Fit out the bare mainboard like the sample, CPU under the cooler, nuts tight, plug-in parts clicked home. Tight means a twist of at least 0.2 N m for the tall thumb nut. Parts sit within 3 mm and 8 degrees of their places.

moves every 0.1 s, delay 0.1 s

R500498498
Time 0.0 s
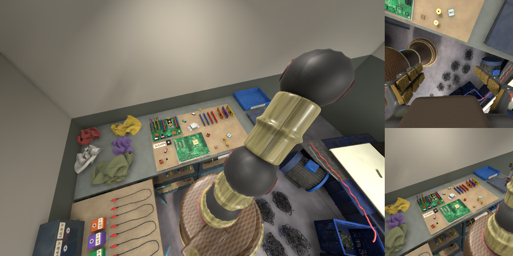C554 R610681371500600500578500562132e560542312

B500497500
B499489500
B498478500
B498469500
B497461500
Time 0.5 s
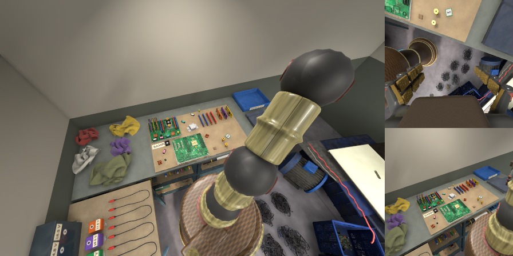C553 R612680372500600500578500562132e562542313

R502500501 B497457500
B497456500
B497458499
B497463499
B497471500
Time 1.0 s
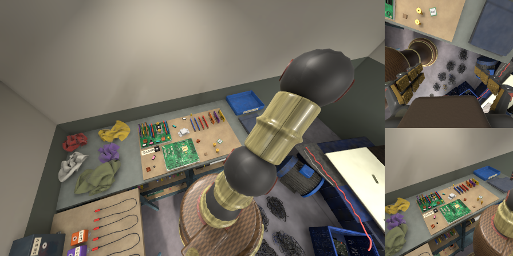C554 R610681371500600499578501562132e557542310

B498482500
hold
R498498497
hold
hold
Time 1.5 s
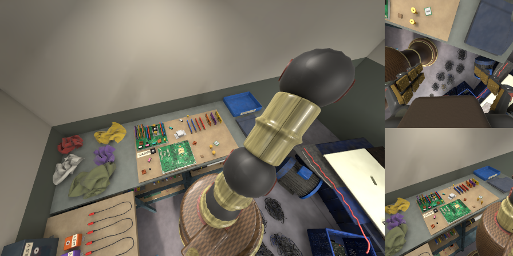C554 R609681371500600500578500562132e559542311

hold
hold
hold
hold
hold
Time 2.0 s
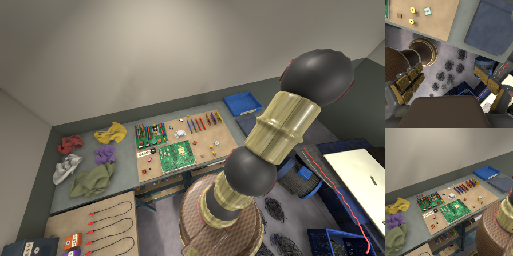C554 R610681371500600499578501562132e560542312

hold
R499499499500501500500
R496502501500506500500
R491504503500512500500
R484508506500521500500
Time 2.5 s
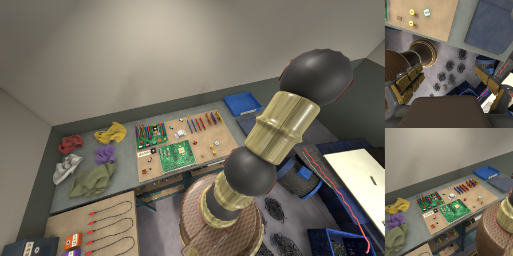C553 R609682372500600499582500558132e560542312

R479511509501528500500
R476514510501532500500
R475514510500533500500
R475514510500534500500
R476514511501534500500
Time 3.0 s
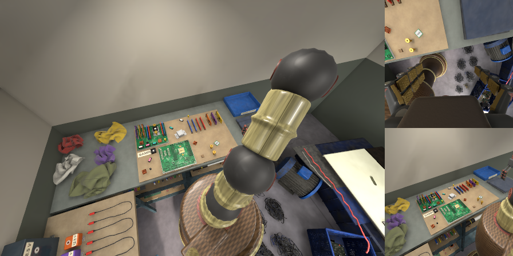C554 R598689377500600499600500508132e558544317

R476514511501533501500
R475514510501533501500
R475514510500533500500
R475514510500533500500
R475514511501533501500
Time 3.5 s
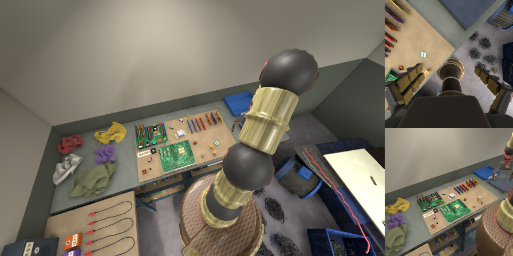C554 R585697384501600499586499450132e554548323

R476514510501533501500
R478512509501530500500
R481509508501525500500
R486506505501518501500
R492504502501512501500
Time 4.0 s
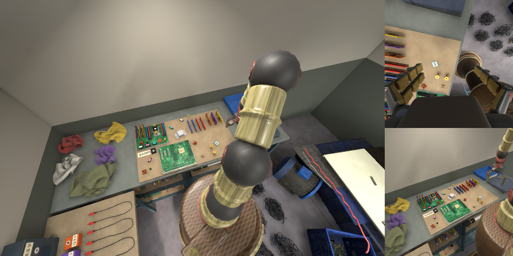C554 R574704389500600499549499413132e551551330

R496501500500506500500
R498499499500502500500
hold
hold
hold
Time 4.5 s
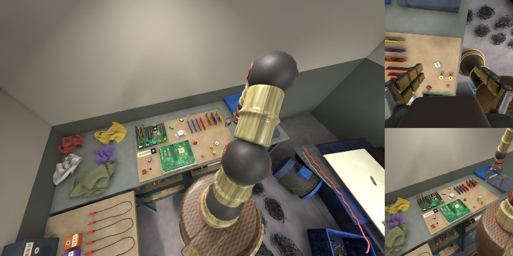C554 R573705390500600500542500409132e550552331

hold
R500497498
R500497497
R500497497
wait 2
R497497500500505500500
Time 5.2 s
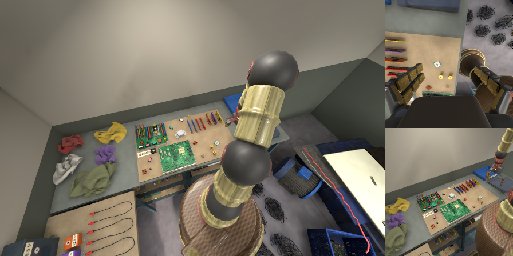C554 R573705389500600500542500409132e550552331

R493498502500511500460
R487509505500520500460
R482525507500528500460
R479537509501534500500
R479542509501536500500
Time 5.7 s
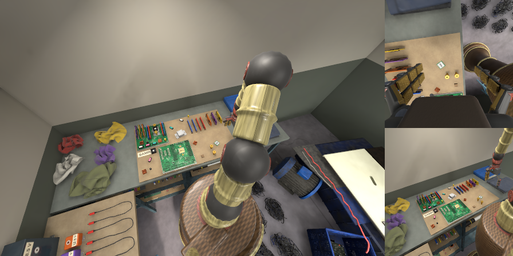C553 R568709392500600499516499401132e549555336

R478543508501536500500
R479542508501535500500
R481538507501531500500
R483533506501527500460
R486530504502522500460
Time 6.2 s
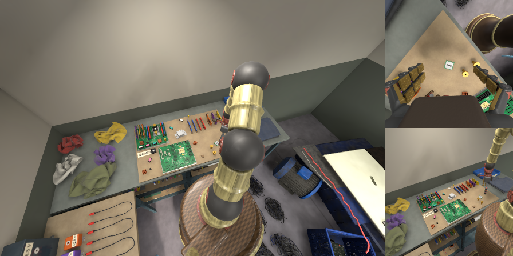C554 R557732397500600499455499411126e546570350

R489527503502517500460
R493521502501512500460
R496515501501507500460
R498507500501503501463
hold
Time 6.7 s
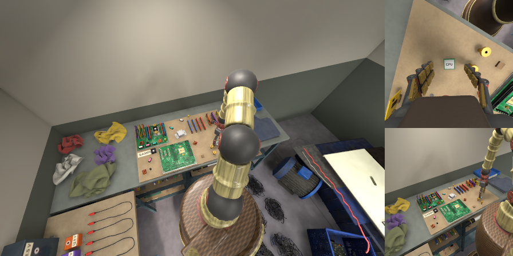C554 R552746399500600500431500428077e545581357

hold
R500498498
R500500498
R500505498
R500510499500500499500
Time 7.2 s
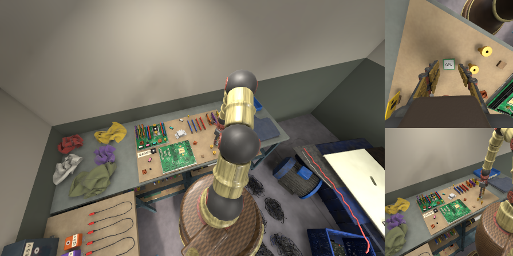C554 R552746399500600500431500428054e545581358

R500513499
R500511499
R500506498
hold
hold
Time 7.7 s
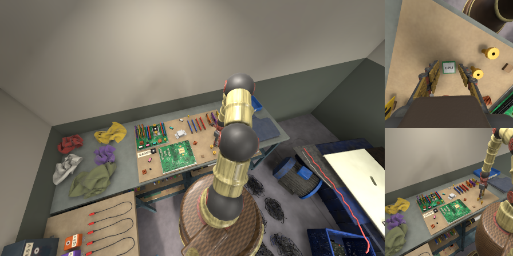C554 R552752399500600500431500428054e545586360

R499498498500500500460
R499498498500500500460
R500498499500500500460
hold
R500498499500500500460
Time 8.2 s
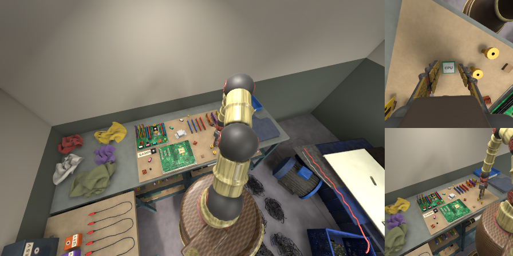C554 R552752399500600500431500428049e545586360

R500498498500500500460
R500498499500500500463
hold
hold
hold
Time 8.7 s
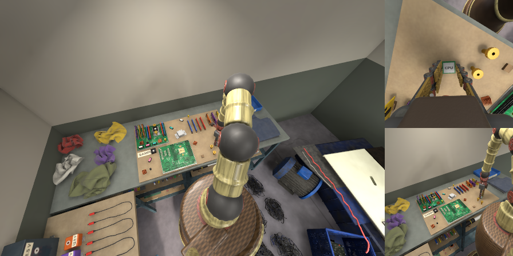C554 R552752399500600500431500428037e545586360

hold
hold
R499488498500499500500
R497477498500497500500
R491466497501491500500
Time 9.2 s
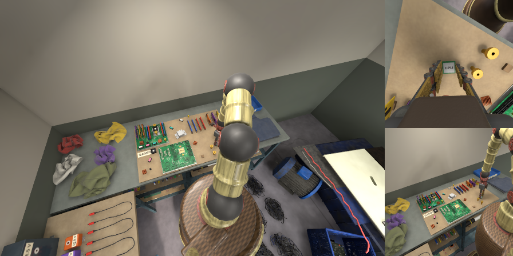C554 R552751399500600499431500427036e545585359

R483463494500483500500
R475470492500474500500
R469481491499468500500
R466492491499465501500
R465497492499464501500
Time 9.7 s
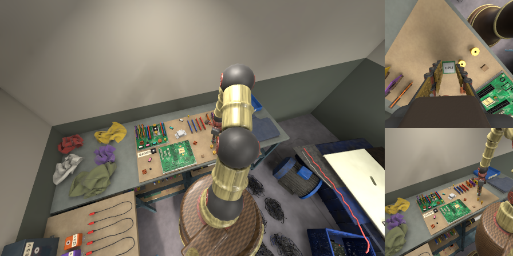C554 R543736397501600500461501408036e537572353

R466499491500464501500
R466498490500464501500
R466498489500464501500
R466498489500464500500
R466498490500464500500
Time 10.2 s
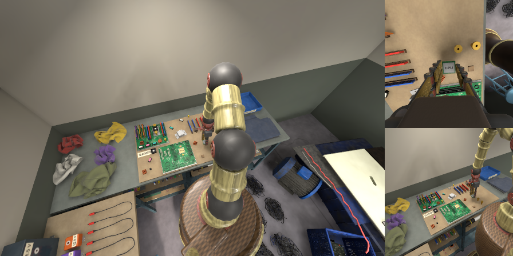C554 R523736392500600500531500405036e524570350

R466498491500464501500
R466499491500464501500
R467499490500464501500
R466498490500465501500
R466498490500465501500
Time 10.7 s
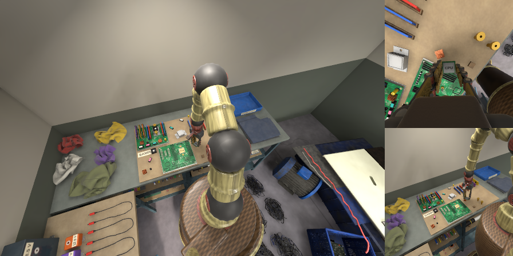C554 R508736388500600500579500438036e515570348

R466498491500464500500
R466499491500464500500
R467501491500465501500
R470505491500467501500
R475512492500473501500
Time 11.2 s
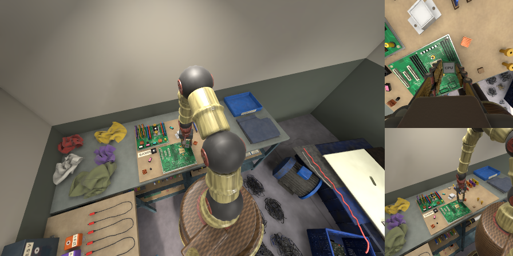C554 R490736384500600500600500498036e504570345

R481517494500479501500
R489518496500488501500
R495515499500495500500
R499508499
hold
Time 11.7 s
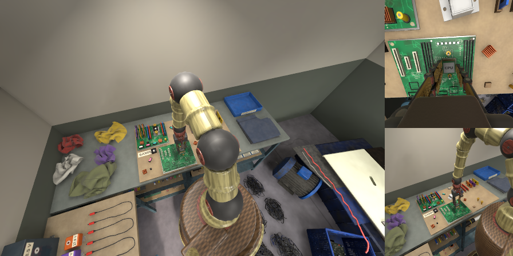C554 R482745382500600499595500530036e497577348

R501498498500500501500
hold
R501499499
hold
hold
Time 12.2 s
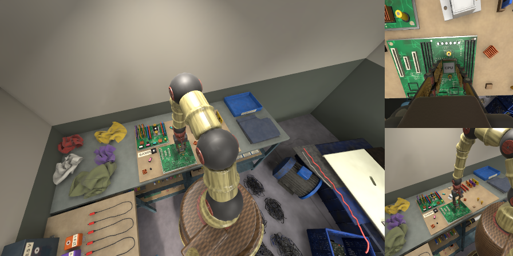C554 R481745382499600499595501530036e497578348

hold
R501498499
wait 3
R501501499
R501504499501500499500
R501505499
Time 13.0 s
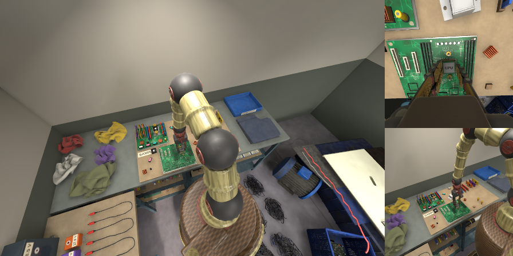C554 R481746382499600499595501530036e497578348

R501503499
R501502500
R501502500
R500501499
hold
